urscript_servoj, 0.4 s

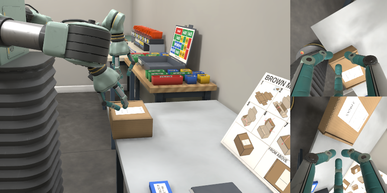R joints 86 25 -102 129 74 -93 131, 456 -23 146, 47 21 -86, 87 7 49, 16, tips 0 -16 147, 14 8 147, -14 8 146. L joints 63 53 -54 118 125 -135 -63, 459 293 187, 13 2 -99, 97 18 14, 32, tips 0 24 147, 21 -12 146, -20 -12 147. Torso joints 364. Base. Camera 468 -1015 478, 7 95 -29, 100 -7 2
servoj([1.4945, 0.4433, -1.7795, 2.2493, 1.2993, -1.6306, 2.2885]) # right
rq_move(226) # right
set_thumb([0.000, -0.016, 0.147]) # right
set_index([0.014, 0.008, 0.147]) # right
set_middle([-0.014, 0.008, 0.146]) # right
servoj([1.0943, 0.9320, -0.9363, 2.0660, 2.1748, -2.3577, -1.0962]) # left
rq_move(197) # left
set_thumb([0.000, 0.024, 0.147]) # left
set_index([0.021, -0.012, 0.146]) # left
set_middle([-0.020, -0.012, 0.147]) # left
set_torso([0.364])
set_base([0.000, 0.000, 0.0000])

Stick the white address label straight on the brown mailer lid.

servoj([1.3868, 0.1501, -1.8563, 2.2318, 1.2694, -1.8277, 2.6859]) # right
set_thumb([0.000, -0.015, 0.147]) # right
servoj([1.0935, 0.9318, -0.9355, 2.0654, 2.1743, -2.3573, -1.0971]) # left
set_middle([-0.020, -0.013, 0.147]) # left
